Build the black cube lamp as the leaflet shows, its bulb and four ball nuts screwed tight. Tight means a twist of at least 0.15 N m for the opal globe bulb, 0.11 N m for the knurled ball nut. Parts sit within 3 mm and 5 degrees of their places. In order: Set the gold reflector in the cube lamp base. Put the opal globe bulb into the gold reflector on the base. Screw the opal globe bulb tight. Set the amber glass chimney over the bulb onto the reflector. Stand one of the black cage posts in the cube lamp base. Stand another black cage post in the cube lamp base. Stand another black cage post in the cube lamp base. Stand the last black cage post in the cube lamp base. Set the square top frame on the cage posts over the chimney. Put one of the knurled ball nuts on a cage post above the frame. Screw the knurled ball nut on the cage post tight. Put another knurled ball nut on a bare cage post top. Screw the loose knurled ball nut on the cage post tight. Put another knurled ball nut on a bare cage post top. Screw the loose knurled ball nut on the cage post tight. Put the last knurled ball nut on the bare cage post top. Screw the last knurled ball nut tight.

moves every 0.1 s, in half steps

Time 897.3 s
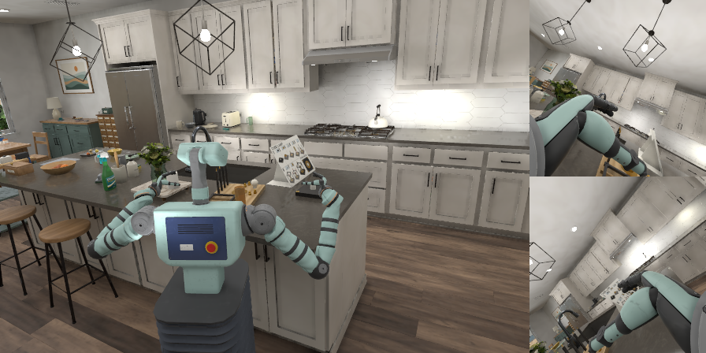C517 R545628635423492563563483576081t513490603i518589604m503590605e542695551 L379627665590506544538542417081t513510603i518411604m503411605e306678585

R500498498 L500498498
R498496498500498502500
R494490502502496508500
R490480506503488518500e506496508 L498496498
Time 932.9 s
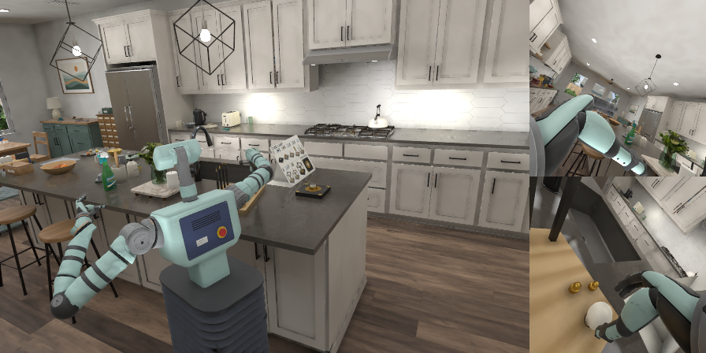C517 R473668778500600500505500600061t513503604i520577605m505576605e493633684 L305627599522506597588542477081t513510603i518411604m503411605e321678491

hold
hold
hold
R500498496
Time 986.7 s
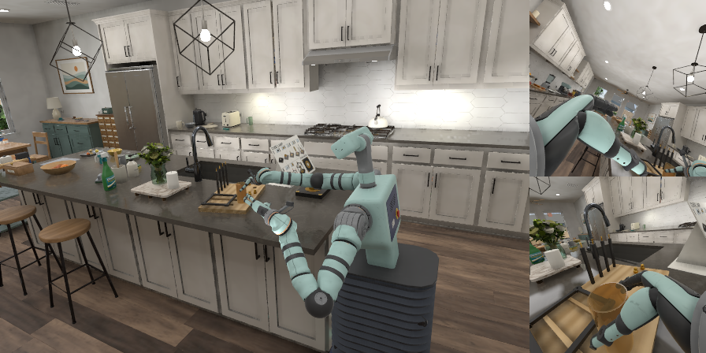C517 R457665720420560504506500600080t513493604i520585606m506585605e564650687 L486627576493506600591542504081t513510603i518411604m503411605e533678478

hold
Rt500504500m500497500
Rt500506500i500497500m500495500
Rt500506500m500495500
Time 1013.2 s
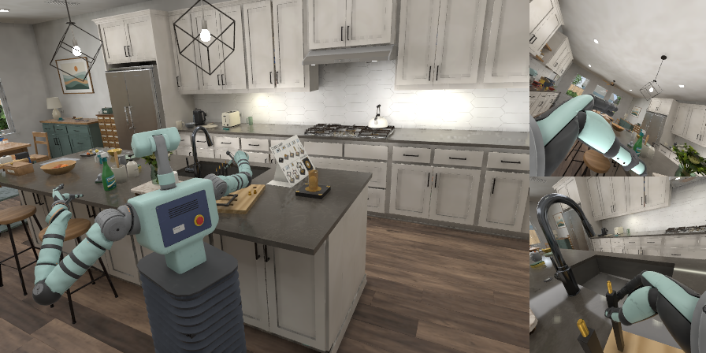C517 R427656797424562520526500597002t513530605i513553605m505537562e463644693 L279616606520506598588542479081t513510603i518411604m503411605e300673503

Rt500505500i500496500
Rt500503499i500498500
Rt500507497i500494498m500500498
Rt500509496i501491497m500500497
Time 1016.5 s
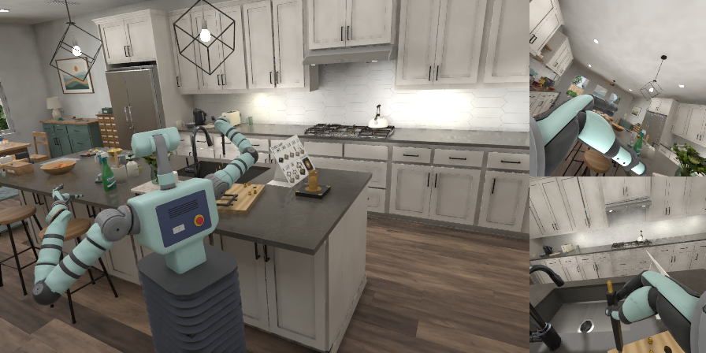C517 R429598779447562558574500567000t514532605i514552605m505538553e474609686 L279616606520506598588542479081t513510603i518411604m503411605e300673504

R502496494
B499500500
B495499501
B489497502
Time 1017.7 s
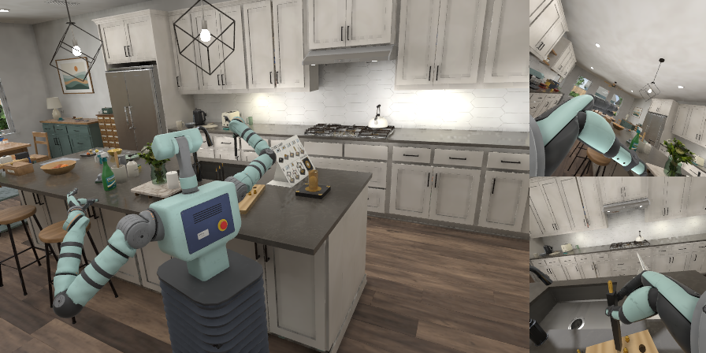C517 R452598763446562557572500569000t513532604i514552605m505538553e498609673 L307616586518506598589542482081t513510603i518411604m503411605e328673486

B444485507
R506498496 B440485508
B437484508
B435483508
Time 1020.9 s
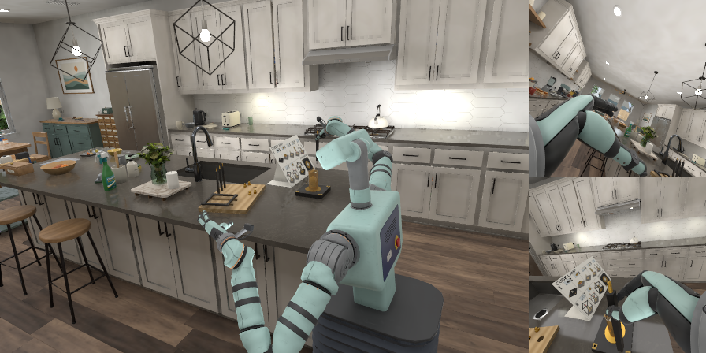C517 R567598714437562547559499581000t513532604i513552605m505538553e630610630 L455616514500506600591542497081t513510603i518411604m503411605e494673417

B508442518
B508439519
B507437520
B507439519
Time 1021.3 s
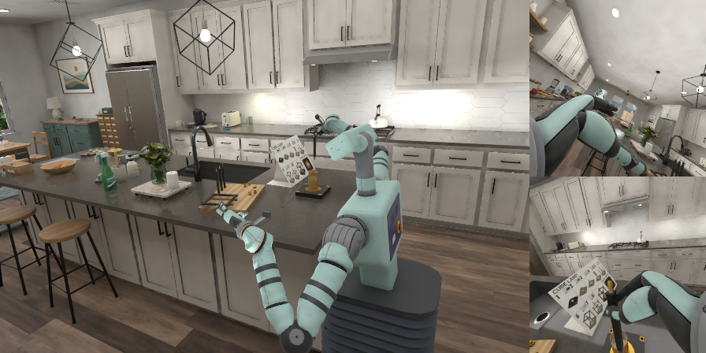C517 R566598738434562543554500584000t513532604i513552605m505538553e634609656 L466616532494506600591542503081t513510603i518411604m503411605e511673436

B507444518
B506451515
B505460512
B504471509
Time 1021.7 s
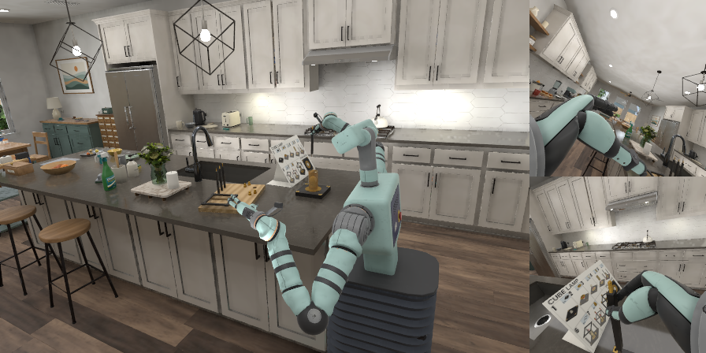C517 R566599756432562540551500586000t513532604i513552605m505538553e636609679 L474616546490506599591542506081t513510603i518411604m503411605e523673453

B502483506
hold
hold
hold
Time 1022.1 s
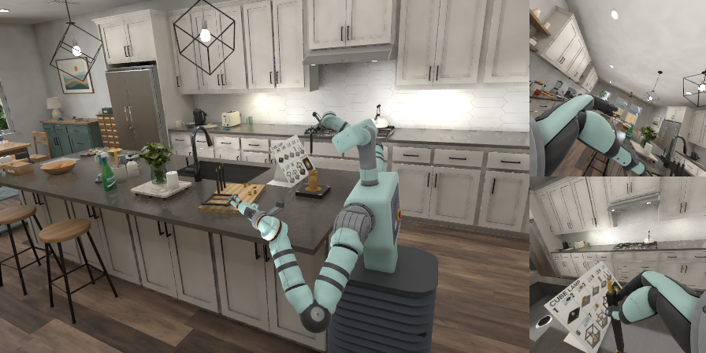C517 R565597757432562540550499587000t513532604i513552605m505538553e636609683 L474616546489506599591542507081t513510603i518411604m503411605e526673456

hold
hold
hold
hold
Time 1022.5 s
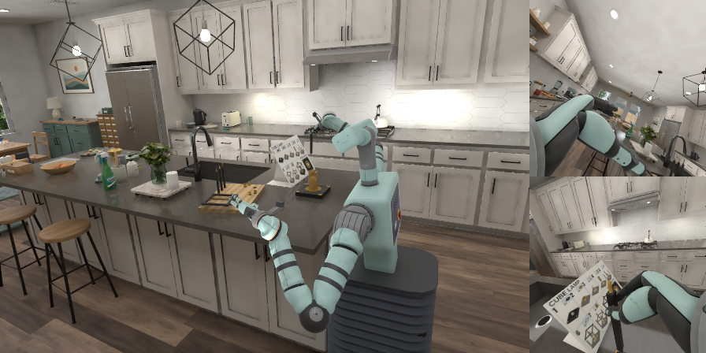C517 R565598758432562539550500587000t513532604i513552605m505538553e636609683 L475616547489506599591542507081t513510603i518411604m503411605e526673456

hold
hold
hold
R500508506
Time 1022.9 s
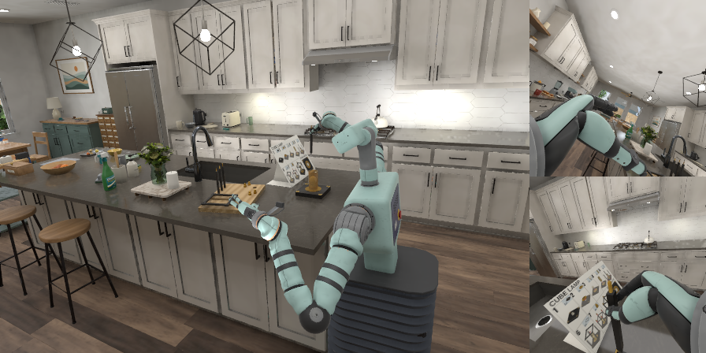C517 R565598757432562540550500587000t513532604i513552605m505538553e636609683 L475616547489506599591542507081t513510603i518411604m503411605e526673456

R497524516
R495538526
R492550534
R490564544500498500500
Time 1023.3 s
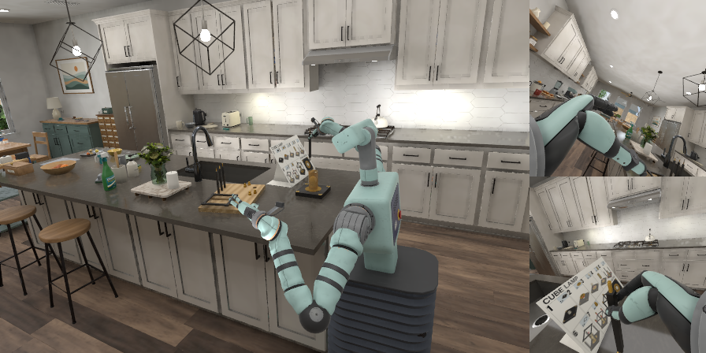C517 R563608764432562539550500587000t513532604i513552605m505538553e634614685 L475616547489506599591542507081t513510603i518411604m503411605e526673456

R488574549
R488582549
R490584548
R492590534502500500500
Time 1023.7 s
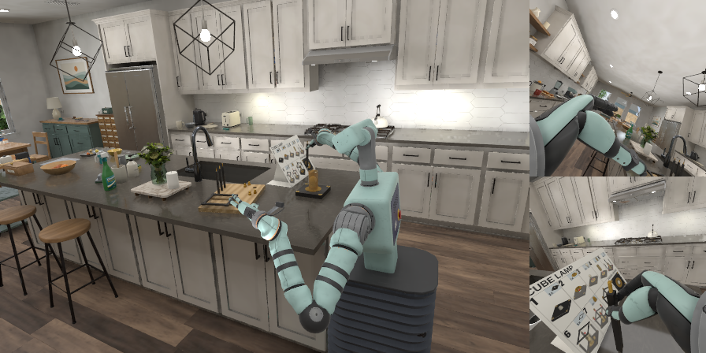C517 R560627775432562538549500587000t513532604i513552605m505538553e628625687 L475616547489506599591542507081t513510603i518411604m503411605e526673456

R495590518t500508497
R500582506
R504568500500498500500
R502552496
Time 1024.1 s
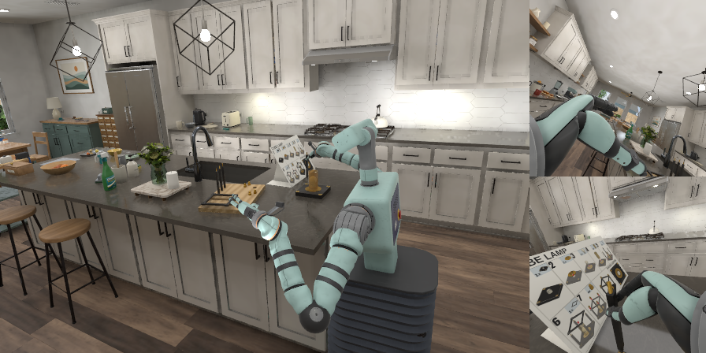C517 R560645777431562538548500588001t513532604i513551605m505538553e629633687 L475616547489506599591542507081t513510603i518411604m503411605e526673456

R500534496
R500516496
hold
hold
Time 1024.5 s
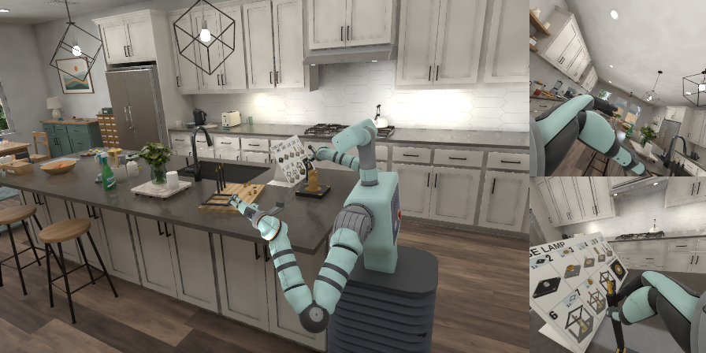C517 R559649777431562538548500588001t512531604i513551605m505538553e629636687 L475616547489506599591542507081t513510603i518411604m503411605e526673456

hold
hold
R500498496
R496500496
hold
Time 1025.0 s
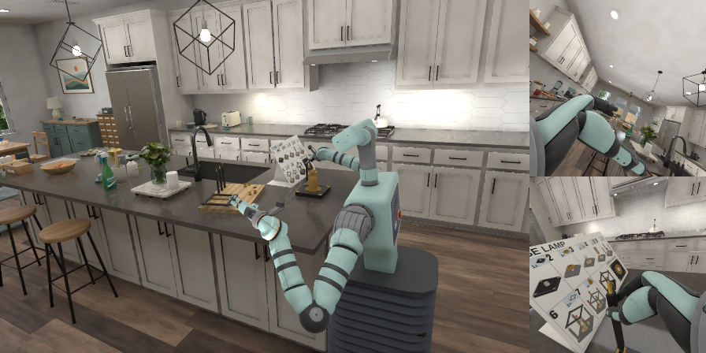C517 R559650777431562538548500588001t512531604i513551605m505538553e629636687 L475616547489506599591542507081t513510603i518411604m503411605e526673456

hold
hold
hold
hold
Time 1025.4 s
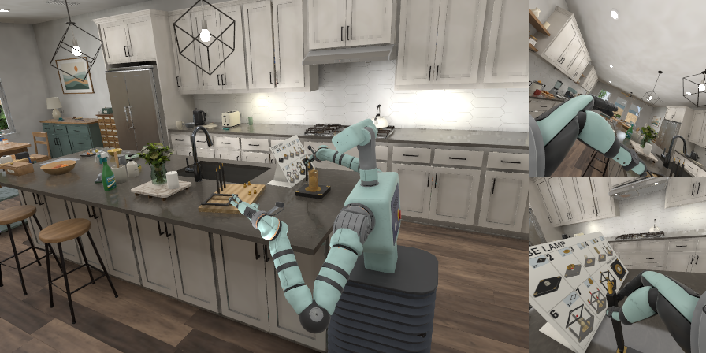C517 R559650777431562538548500588001t512531604i513551605m505538553e629636687 L475616547489506599591542507081t513510603i518411604m503411605e526673456

hold
hold
R500496498
R498496498
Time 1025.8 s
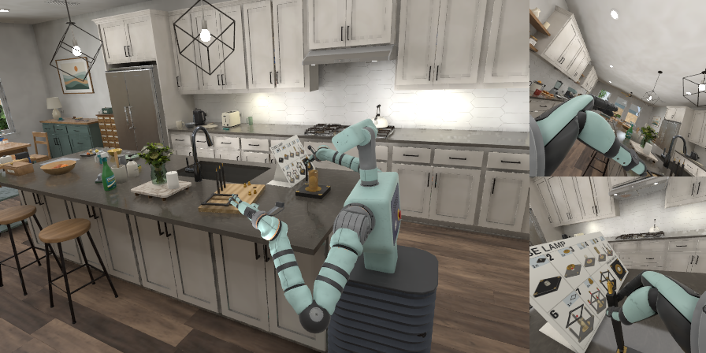C517 R559650777431562538548500588001t512531604i513551605m505538553e629636687 L475616547489506599591542507081t513510603i518411604m503411605e526673456

R498498498
R500502498
R502504496
R502504496
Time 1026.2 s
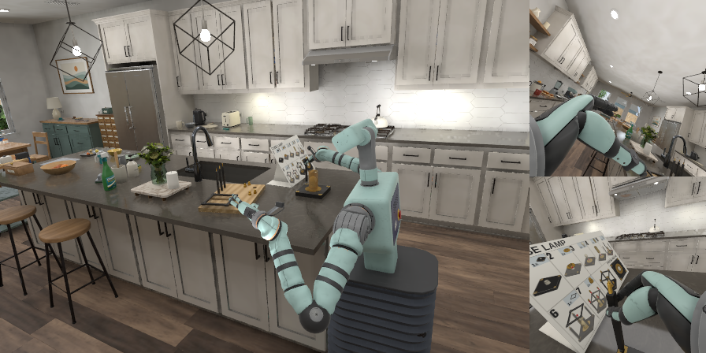C517 R558651777431562538548500588001t512531604i513551605m505538553e628637687 L475616547489506599591542507081t513510603i518411604m503411605e526673456

R502502498
hold
R500496496t502509498
hold
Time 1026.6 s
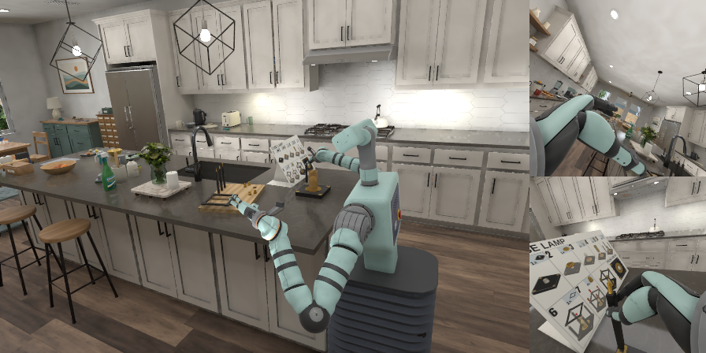C517 R558652777431562538548500588001t513531604i513551605m505538553e628637687 L475616547489506599591542507081t513510603i518411604m503411605e526673456

hold
hold
hold
hold
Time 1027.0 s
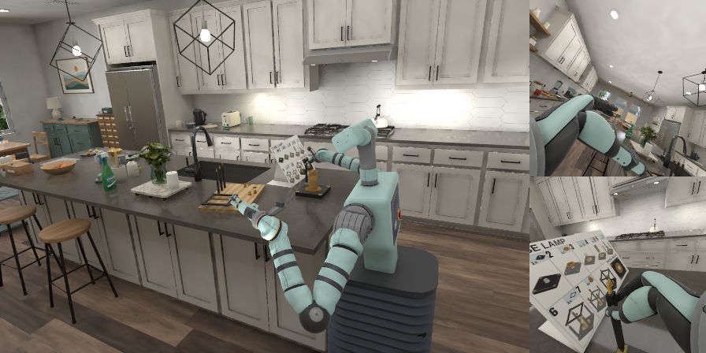C517 R558652777431562538548500588001t513531605i513551605m505538553e628637687 L475616547489506599591542507081t513510603i518411604m503411605e526673456

R506498498
R508504498
R506508498
R504508498
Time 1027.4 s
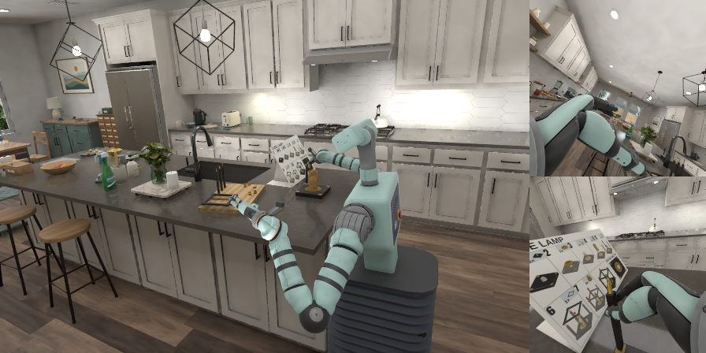C517 R559654777431562538548500588001t513531605i513551605m505538553e629638687 L475616547489506599591542507081t513510603i518411604m503411605e526673456

R504506498
R502504498t501507498i501493498
Rt500502499i500498499
Rt500499500i500501500
Rt500499500i500501500
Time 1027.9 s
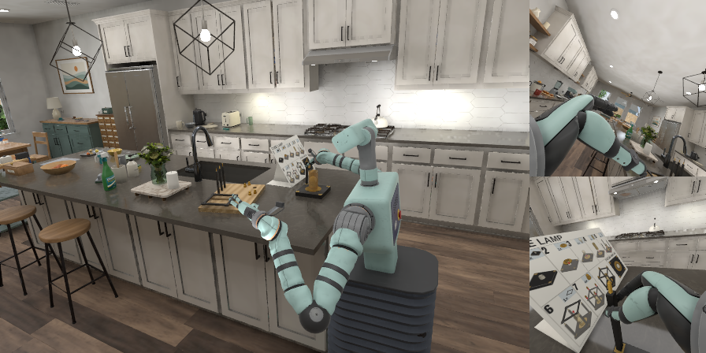C517 R559655777431562538548500588003t513530605i513553605m505538553e629638686 L475616547489506599591542507081t513510603i518411604m503411605e526673456

Rt500498500i500502500
Rt500498500i500502500
Rt500493500i500505500m500500501
Rt500490499i500507500m500501503
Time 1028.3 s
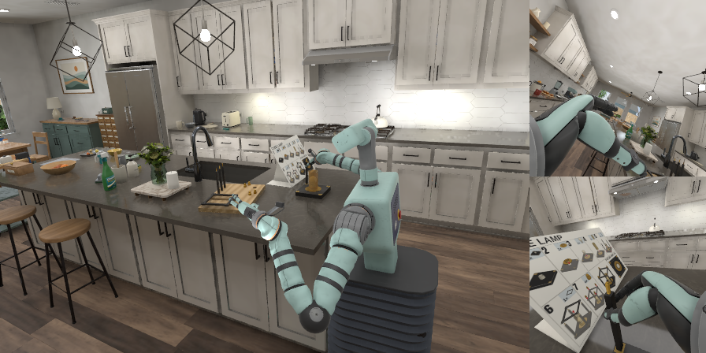C517 R559655777431562538548500588009t513526605i513556605m505538554e629638686 L475616547489506599591542507081t513510603i518411604m503411605e526673456

Rt500492499i500504500m500498506
Ri500501500m500499506
Rm500499506
hold
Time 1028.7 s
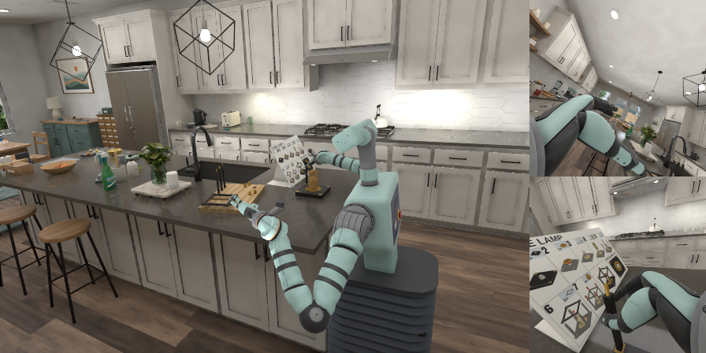C517 R559655777431562538548500588016t513520604i513559605m505537561e629638686 L475616547489506599591542507081t513510603i518411604m503411605e526673456

hold
hold
R514486491
R525474485
R529460483500498500500e534462496
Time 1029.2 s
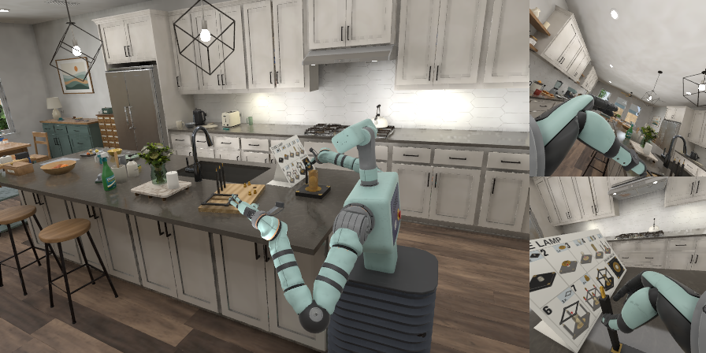C517 R562653776431562538548500588016t513520604i513559605m505537562e632636686 L474616547489506599591542507081t513510603i518411604m503411605e526673456

R525448483500492500500e532458493
R513436485500482500500e522458495
R499430486500474498500
R475444471500470498500
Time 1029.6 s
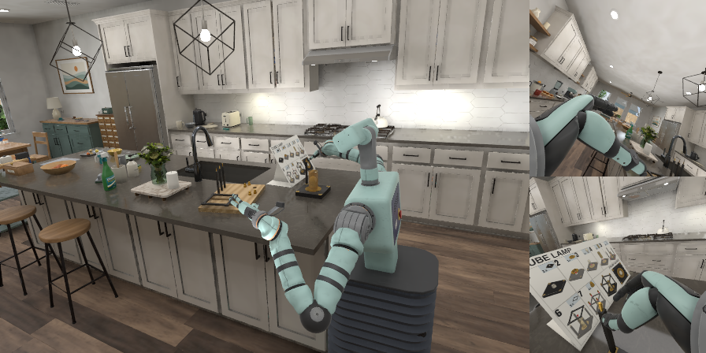C517 R564640773428562529537499593016t513520604i513559605m505537562e638627685 L475616547489506599590542507081t513510603i518411604m503411605e526673456

R454460454500468498500
R442474443500468498500
R439480439500468500500
R443484441498470500500
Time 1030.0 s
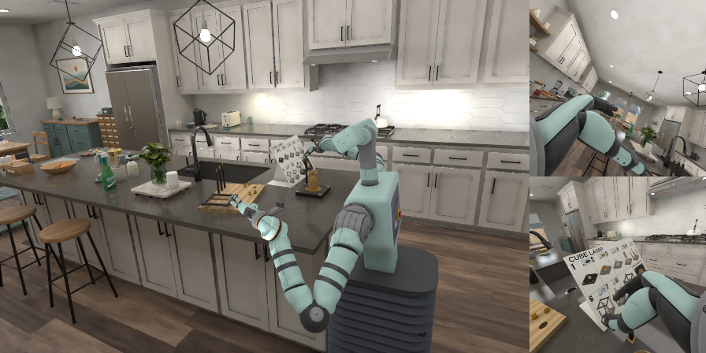C517 R552635762424563512514499599016t513520604i513559605m505537562e637625685 L474616547489506599591542507081t513510603i518411604m503411605e526673456

R448486448498472498500
R456488456500478500500
R467490467500484500500
R483492479500490500500
